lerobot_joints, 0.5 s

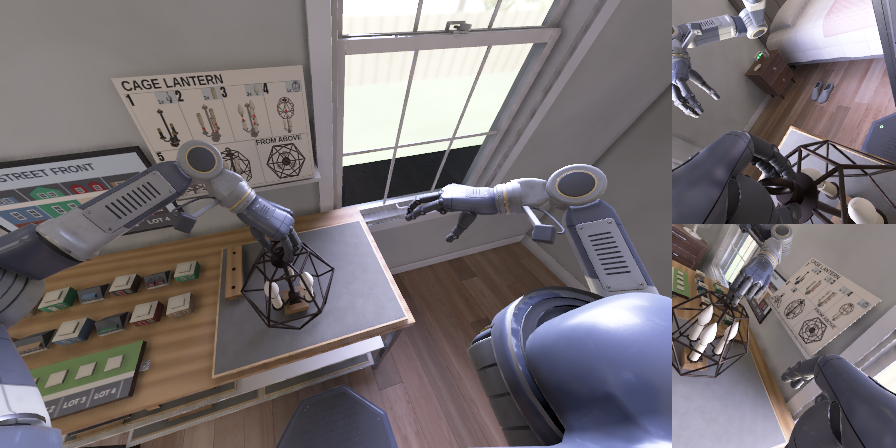R joints 100 65 -67 105 114 -80 -49, 384 -332 314, 22 27 -94, 60 72 34, 93, tips 15 -7 124, 24 101 126, 7 101 126, -10 40 66, -22 39 60. L joints 27 89 -84 81 123 -81 -69, 433 17 282, 1 -2 -100, 51 86 -2, 19, tips 15 -30 124, 24 -64 125, 6 -63 125, -10 -43 56, -22 -41 51. Torso joints 642. Base. Camera 109 -22 703, 65 -19 -74, -28 -96 0
{"right_j1.pos": 100.0, "right_j2.pos": 64.9, "right_j3.pos": -66.8, "right_j4.pos": 104.6, "right_j5.pos": 114.0, "right_j6.pos": -80.0, "right_j7.pos": -48.7, "right_grip.pos": 97, "right_thumb_x.pos": 15.4, "right_thumb_y.pos": -7.1, "right_thumb_z.pos": 124.3, "right_index_x.pos": 23.6, "right_index_y.pos": 101.0, "right_index_z.pos": 125.6, "right_middle_x.pos": 6.7, "right_middle_y.pos": 101.2, "right_middle_z.pos": 125.7, "right_ring_x.pos": -10.2, "right_ring_y.pos": 40.0, "right_ring_z.pos": 65.8, "right_little_x.pos": -21.6, "right_little_y.pos": 38.7, "right_little_z.pos": 59.7, "left_j1.pos": 26.9, "left_j2.pos": 89.2, "left_j3.pos": -83.7, "left_j4.pos": 80.5, "left_j5.pos": 122.7, "left_j6.pos": -80.5, "left_j7.pos": -68.6, "left_grip.pos": 20, "left_thumb_x.pos": 14.7, "left_thumb_y.pos": -29.7, "left_thumb_z.pos": 123.9, "left_index_x.pos": 24.5, "left_index_y.pos": -63.9, "left_index_z.pos": 125.4, "left_middle_x.pos": 6.1, "left_middle_y.pos": -63.4, "left_middle_z.pos": 124.9, "left_ring_x.pos": -9.8, "left_ring_y.pos": -42.9, "left_ring_z.pos": 56.1, "left_little_x.pos": -21.7, "left_little_y.pos": -41.3, "left_little_z.pos": 50.8, "t1.pos": 642.1, "forward.pos": 0.0, "left.pos": 0.0, "turn_left.pos": 0.0}

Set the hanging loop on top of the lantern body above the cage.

{"right_j1.pos": 100.2, "right_j2.pos": 64.7, "right_j3.pos": -66.9, "right_j4.pos": 104.8, "right_j5.pos": 113.9, "right_j6.pos": -80.0, "right_j7.pos": -48.8, "right_grip.pos": 97, "right_thumb_x.pos": 15.4, "right_thumb_y.pos": -7.1, "right_thumb_z.pos": 124.2, "right_index_x.pos": 23.7, "right_index_y.pos": 101.0, "right_index_z.pos": 125.6, "right_middle_x.pos": 6.6, "right_middle_y.pos": 101.4, "right_middle_z.pos": 125.6, "right_ring_x.pos": -10.3, "right_ring_y.pos": 40.0, "right_ring_z.pos": 65.5, "right_little_x.pos": -21.4, "right_little_y.pos": 38.7, "right_little_z.pos": 59.7, "left_j1.pos": 6.5, "left_j2.pos": 92.9, "left_j3.pos": -89.1, "left_j4.pos": 58.8, "left_j5.pos": 124.6, "left_j6.pos": -110.5, "left_j7.pos": -115.0, "left_grip.pos": 4, "left_thumb_x.pos": 16.9, "left_thumb_y.pos": -45.4, "left_thumb_z.pos": 119.1, "left_index_x.pos": 22.7, "left_index_y.pos": -54.3, "left_index_z.pos": 122.4, "left_middle_x.pos": 6.1, "left_middle_y.pos": -57.1, "left_middle_z.pos": 122.4, "left_ring_x.pos": -9.9, "left_ring_y.pos": -43.2, "left_ring_z.pos": 56.0, "left_little_x.pos": -21.2, "left_little_y.pos": -41.0, "left_little_z.pos": 51.2, "t1.pos": 643.8, "forward.pos": 0.0, "left.pos": 0.0, "turn_left.pos": 0.0}
